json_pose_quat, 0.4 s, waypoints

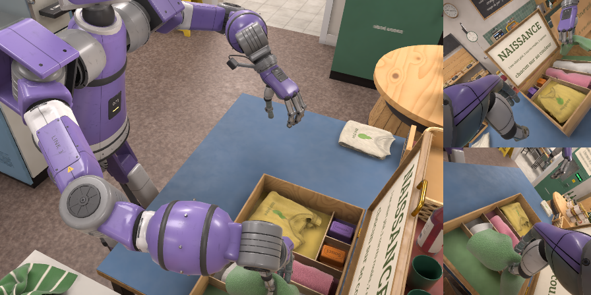R 594 -219 966, 23 -11 -97, -17 97 -15, 13, tips 16 32 125, 21 60 126, 4 59 125, -13 53 122. L 448 190 1048, 13 -4 -99, -94 30 -14, 52, tips 15 -13 125, 21 -80 125, 4 -81 125, -12 -81 122. Base. Camera 690 -645 1699, -34 67 -66, 89 45 0
{"right": {"position": [0.594, -0.219, 0.966], "rotation": [0.111, -0.096, 0.987, -0.067], "gripper": 0.013, "thumb": [0.016, 0.032, 0.125], "index": [0.021, 0.060, 0.126], "middle": [0.004, 0.059, 0.125], "ring": [-0.013, 0.053, 0.122]}, "left": {"position": [0.448, 0.190, 1.048], "rotation": [0.041, -0.587, 0.807, -0.057], "gripper": 0.052, "thumb": [0.015, -0.013, 0.125], "index": [0.021, -0.080, 0.125], "middle": [0.004, -0.081, 0.125], "ring": [-0.012, -0.081, 0.122]}, "base": [0.000, 0.000, 0.000]}

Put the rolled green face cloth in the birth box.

{"right": {"position": [0.596, -0.223, 0.946], "rotation": [0.106, -0.100, 0.987, -0.073], "gripper": 0.000, "thumb": [0.015, 0.035, 0.125], "index": [0.021, 0.058, 0.126], "middle": [0.004, 0.057, 0.125]}, "left": {"thumb": [0.015, -0.013, 0.124]}}
